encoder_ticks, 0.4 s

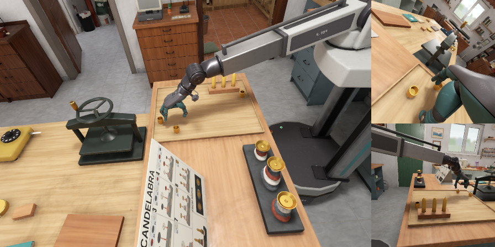R joints -24 80 227 -8 -44 13, 792 324 879, 0 0 -100, 97 25 0, 74, tips 15 3 122, 24 92 122, 6 92 123, -8 32 78, -18 32 70. Torso joints 697. Base. Camera 580 977 1532, 17 -67 -72, -98 -15 -9
1779,2963,227,1962,1550,2195,74,15,3,122,24,92,122,6,92,123,-8,32,78,-18,32,70,697,0,0,2048

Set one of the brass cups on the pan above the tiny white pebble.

1752,2947,235,1936,1561,2237,59,15,12,122,24,83,123,6,83,123,-8,31,77,-17,33,71,697,0,0,2048
